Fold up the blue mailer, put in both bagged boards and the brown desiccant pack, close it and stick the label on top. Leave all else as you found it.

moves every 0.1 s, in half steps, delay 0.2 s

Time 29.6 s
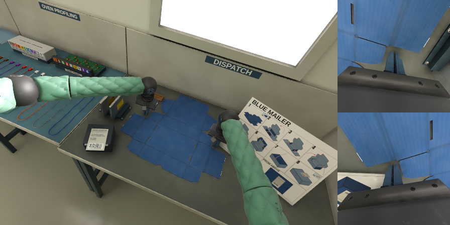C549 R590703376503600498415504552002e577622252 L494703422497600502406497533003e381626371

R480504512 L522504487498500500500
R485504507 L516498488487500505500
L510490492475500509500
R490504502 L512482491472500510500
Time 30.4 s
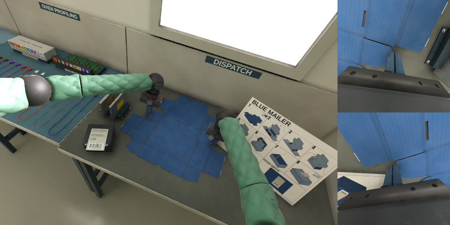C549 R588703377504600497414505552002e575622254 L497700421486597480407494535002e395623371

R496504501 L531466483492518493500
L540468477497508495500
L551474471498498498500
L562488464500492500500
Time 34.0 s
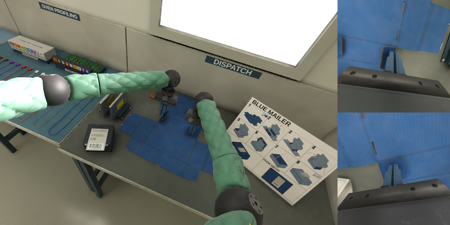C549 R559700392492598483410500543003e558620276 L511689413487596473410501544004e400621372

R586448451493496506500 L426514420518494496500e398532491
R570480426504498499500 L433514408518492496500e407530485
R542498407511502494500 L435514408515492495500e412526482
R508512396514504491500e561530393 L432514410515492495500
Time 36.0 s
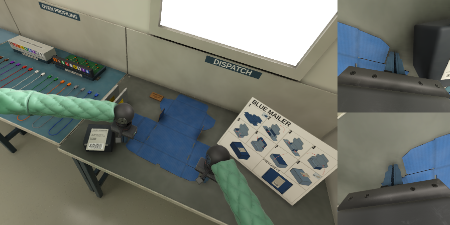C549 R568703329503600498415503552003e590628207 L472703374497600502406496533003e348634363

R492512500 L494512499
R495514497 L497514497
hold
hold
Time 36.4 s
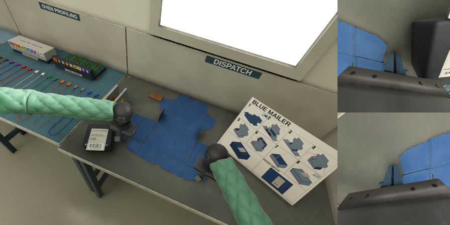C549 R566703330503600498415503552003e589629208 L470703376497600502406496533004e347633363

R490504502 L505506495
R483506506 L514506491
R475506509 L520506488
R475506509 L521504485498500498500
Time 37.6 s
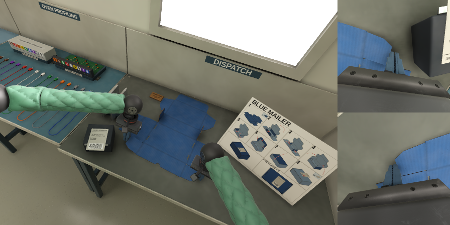C549 R564703331504600498415505552001e588630210 L474697374486596477408496540002e358632366

L539468479
L550474475500498498500
L563488468500492500500
L566502465500490500500
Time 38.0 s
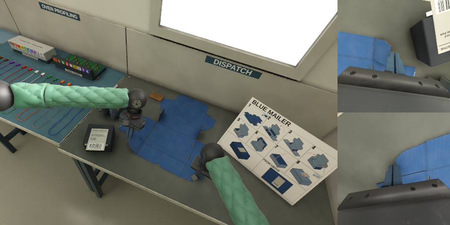C549 R564703331504600498415504552002e588630210 L481689371486595473412501547003e364632367

R496506499 L561508469e566512492
L553518470502498500500
L544530476507500496500
L535538480513500493500
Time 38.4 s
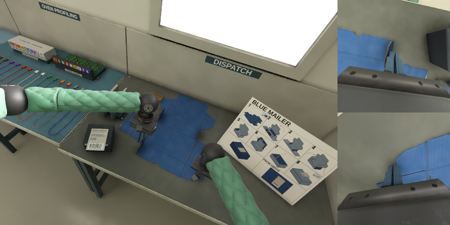C549 R564703331503600498415503552002e588630209 L494691365487595472410500543003e376635365

L527538484516500490500
R494506501 L527534484516500490500
R489506504 L516524490511500494500
R485504505498500500500 L505518495
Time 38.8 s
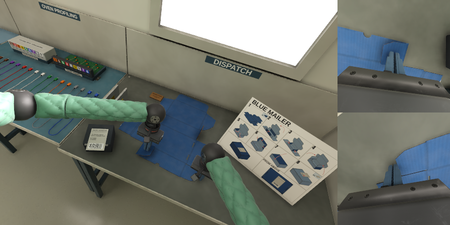C549 R564703331503600498415504552002e588630209 L502699361491598482410500543004e380638363

R483498506487500507500e492500541
R485490505478500513500 L503518497
R485480507473500516500
R483472508471498518500
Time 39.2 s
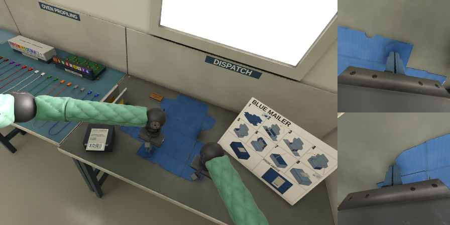C549 R563703331502600492415506552001e588629214 L502700361492599485410499543001e381638362

R480468510478490521500 L503518495
R476466513489482523500
R471466516496480519500
R467466517501482512500
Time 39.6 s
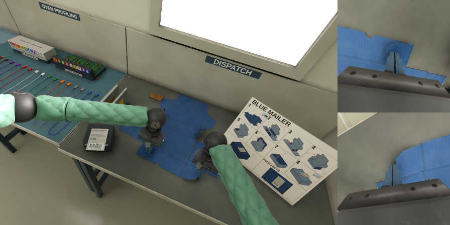C549 R562697332490596473410503544001e587627223 L503700361492599485410499543002e381638363

R459470521503492505500
R450476523502502502500
R435490530500508500500
R433502531500510498500
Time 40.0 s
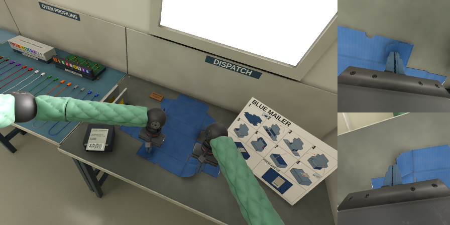C549 R555689335488595472408499539003e586626227 L503700361492599485410499543002e381638362

R434508528
R442518525e472516541
R451530519508500498500
R463538516513500495500 L496512499498500500500
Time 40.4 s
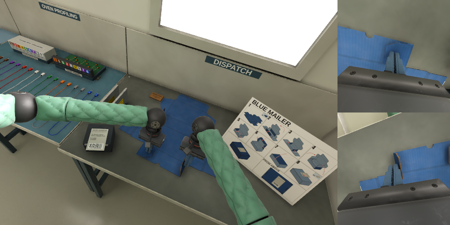C549 R543691341488595472410501543003e580630235 L503700361493599485410500543002e381639362

R468538513517500492500 L475480507485500507500
R470534513517500492500 L449446521474500512500
R479524507511500496500 L422432537479502509500e452466527
R493510497 L406442540492506502506e430462525
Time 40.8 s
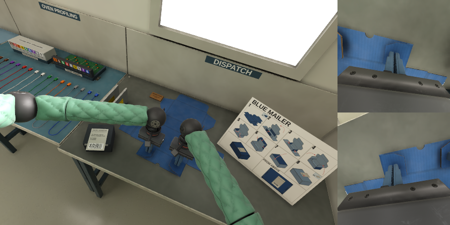C549 R535700345491598481410500543003e577634235 L500698362489597478410500543004e378637364

R524474480487500507500 L404440541499518496500
R558436465474500512500 L424434535501530494523
R591426456480496510500 L456442522502546491500
R605438453493488506517 L487460505504560489516
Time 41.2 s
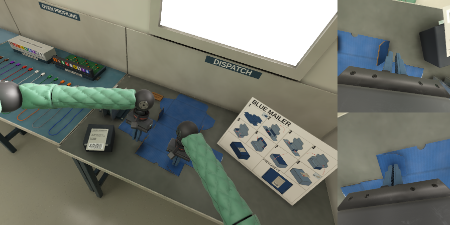C549 R538697344490597478410500543003e580632234 L482685370487596474414502551019e362628369

R584436474505466505500e540448485 L514480489505568487500
R550428506511446506537 L525492484507570486516
R499452545513432505500 L525500482505568487500
R462482572515424505540 L524502487505568485516
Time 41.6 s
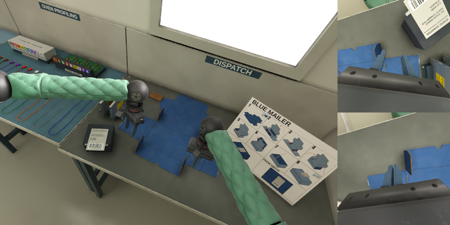C549 R556682338490596474404497526003e589621229 L480678371486598483445507583053e361623372

R439498587517418504540 L526502488505570485500e525484511
R438502585517420504540 L526502486505568485517e523484511
R440504582517420504524 L527500484507568484500
R442506582520420506523 L527506482505566485507
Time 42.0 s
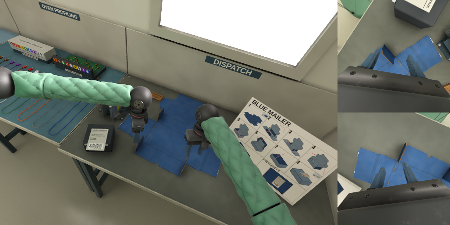C549 R548679353498598482405493470066e584618243 L486678369491599493494506600085e365620375

R443520580520420506500e462494570 L521510485506554489500
R448536574517424504505 L514514489504540491500
R466552550513446503500 L505510495501522496500
R481554525509468502500
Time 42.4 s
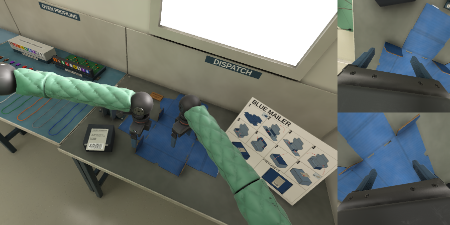C549 R535684373501600496444498417104e578617256 L491681366499600500540500591100e366618375

R493538506
R500512498502496502500
hold
hold
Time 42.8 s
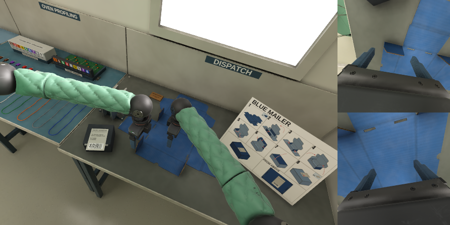C549 R532692377500600500457500410104e575619258 L491682366500600499543501590100e366618375

hold
hold
R502498498 L502498498
R503498497 L503498495
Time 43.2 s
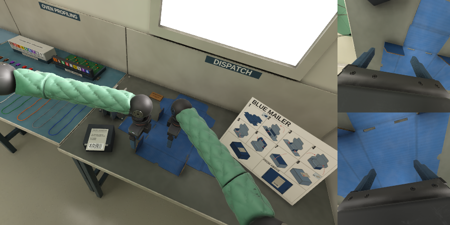C549 R532692376500600500457500410104e575619258 L491682366500600500543501590100e366618375

L503498495
R501498496
hold
hold
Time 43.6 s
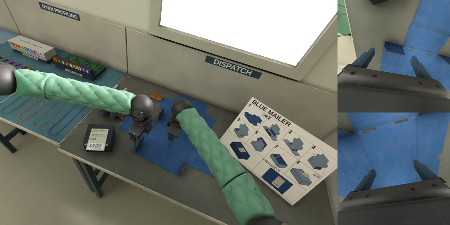C549 R533692376500600500457500410104e575619257 L492682365500600499543501590100e366619375

R518482472500530498484 L535496513500500500479
R538470447500560498468 L570498530500500500460
R548474430502572500500 L588508538502500500460
R548486426502572500460e527512437 L586524539502500500461
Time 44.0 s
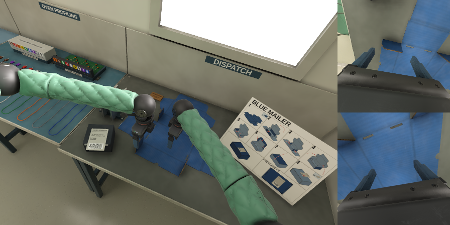C549 R538689369501600500433501425094e578620251 L501682370500600499543501590070e374619375

R548492426500572498472 L575544533
R546490427500572498475 L555558527500500500481
R544492427500572498500 L530562516
R542490428500572498485 L510550508502500498500
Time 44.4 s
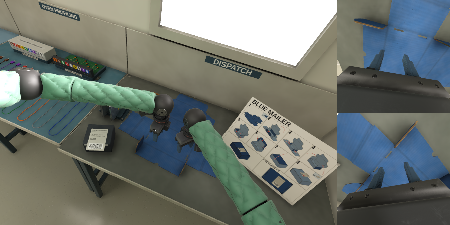C549 R549687354502600500405502470039e585623235 L516693377499600499543501590041e389622373

R544490427500574498500 L498528502e517510492
R542496430502572498485 L496506501
R544512429500572498500e507512439
R542530436500568500500e503516446
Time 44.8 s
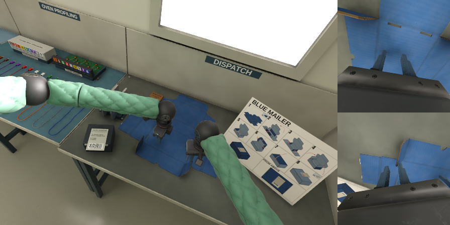C549 R557686340503600500401503517008e589625218 L517698377500600500543500590041e391624372

R530544457500550500500
R513548477500530498500
R502528491500512498500
R498510498500504500503
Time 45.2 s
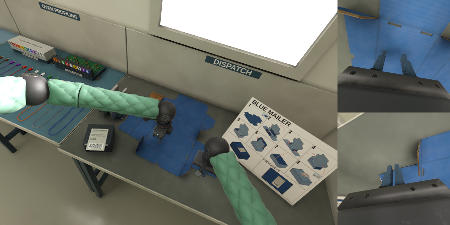C549 R564695330503600498415503552008e589629208 L517698377500600500543500590041e391624371

R498498498500500500503
R498496498500500500503
R498496498500500500496
hold
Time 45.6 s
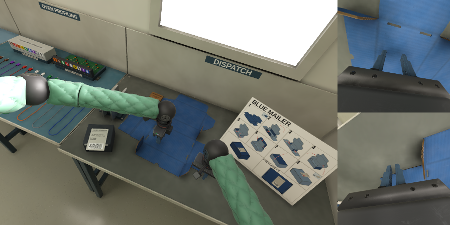C549 R564696330503600498416503554011e589629207 L517698377500600500543500590041e391624371

hold
hold
hold
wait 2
R496496499 L496496499
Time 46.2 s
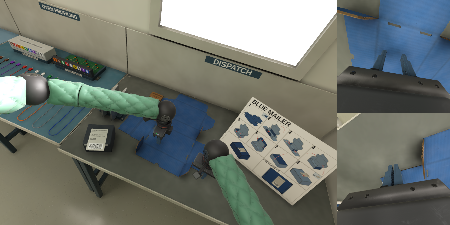C549 R564696330503600498416503554004e589629208 L517698377500600500543500590041e391624371

R494496499
L496496501
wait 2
R498512500 L498512498
R496524499 L499524496
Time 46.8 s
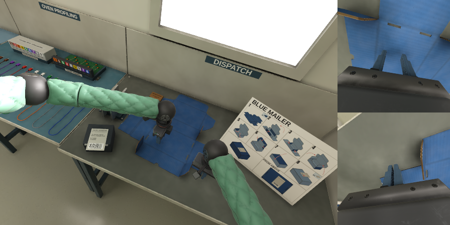C549 R564696330503600498416503554004e589630208 L517698378500600500543500590041e391624372

R490520502 L497526497
R487504505 L498518498
R481496508 L496514499
R476492511497496503500 L496518499
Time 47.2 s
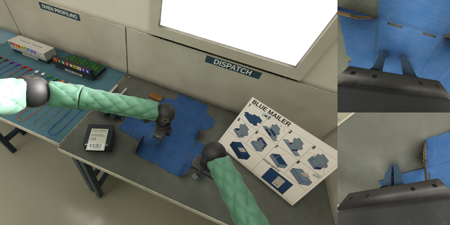C549 R563700331503600498416503554004e587631209 L517702377500600500543500590040e391626370

R474470514472480520500 L496520499
R475444518451468537500
R466440524461478529500
R456462524484496510500
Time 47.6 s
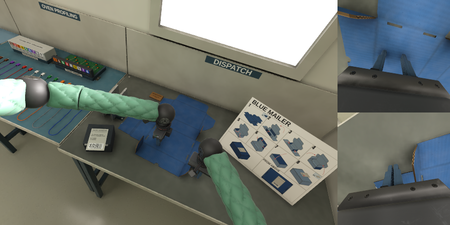C549 R558696333494599485411502545004e585630221 L517702377500600500543500590040e392626370

R444480524496506499500
R440492525498510498500e475510546
R434506528
R443518529502502498500
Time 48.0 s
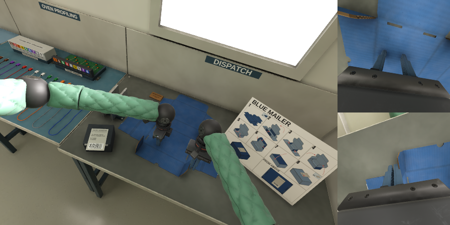C549 R548690338487595472409500542004e581631231 L517702377500600500543500590040e392626370

R450532523507500496500
R463538518513500493500
R466540515517500492500
R470534513517500492500
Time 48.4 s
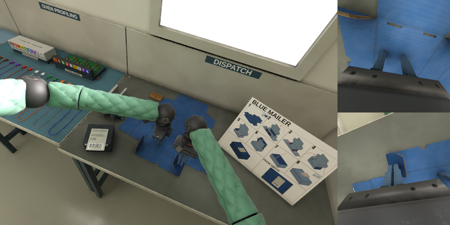C549 R537695344488596475410500544004e576635235 L517702377500600500543500590040e392626370

R479526507511500496500
R490516502505500497500
R490516502
R496510501498500502500 L498512498
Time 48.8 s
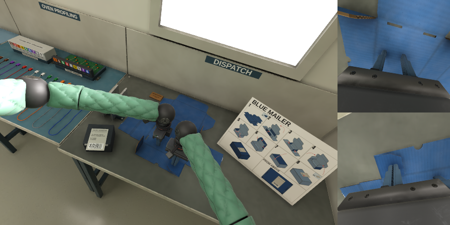C549 R533700346493599485410501544002e575637234 L517702377500600500543500590040e392626370

R518478490486500509500 L496468499
R546442476475500516500 L489420494500500500521
R577430459480498512500 L464394485e465460526
R587438449493492506509 L434406467500500500540e441466523
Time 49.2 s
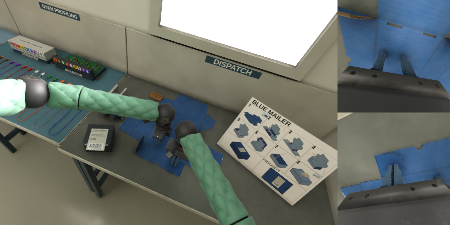C549 R538696344488596475410500544004e577635235 L516696378500600500543500590041e390623372

R583432458503478503500 L406430453500502500536e420478517
R564424482509464502526 L395456449500502500528
R525444519511448504500e516458529 L410486462498502500500
R487472554513436503518e495470560 L438506477
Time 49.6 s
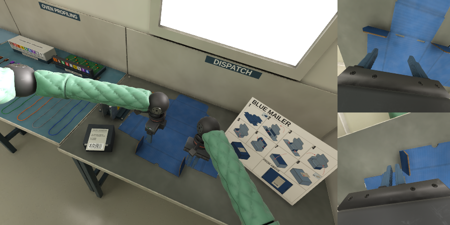C549 R554684337488596473406497534023e586626227 L502681371500600500544499590097e372618376

R463494573513430503500e479482576 L469512488
R453502578515430503517
R449502576515428505500
R450500570515430505517
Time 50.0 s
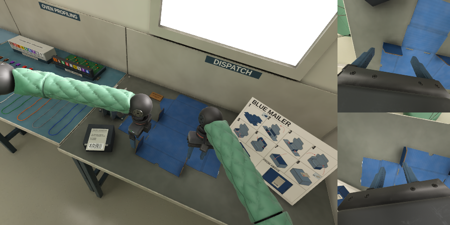C549 R551679348496598479401494487058e585621239 L491682367500600500544500590100e365618376

R450502570517430504500 L497494495
R448506571517430504517
R450522570515430505500
R455542567515434505504
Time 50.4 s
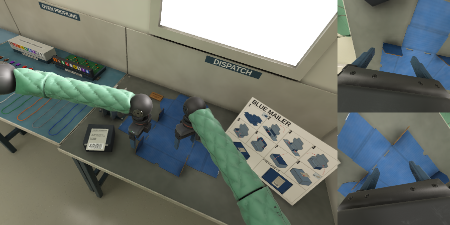C549 R540680364501599490421495439093e579619251 L491682366500600499544501590100e365618376

R471554545513452503500
R486550521509472502500e476512523
R497530503504488501500
hold
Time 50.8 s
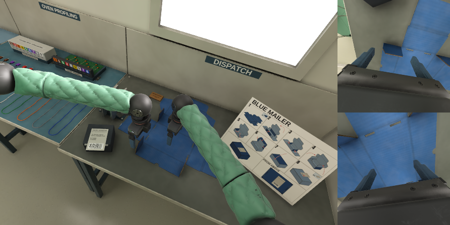C549 R532691377500600499454500411104e574621258 L491682367500600499544501590100e365618376

hold
hold
R500498498
hold
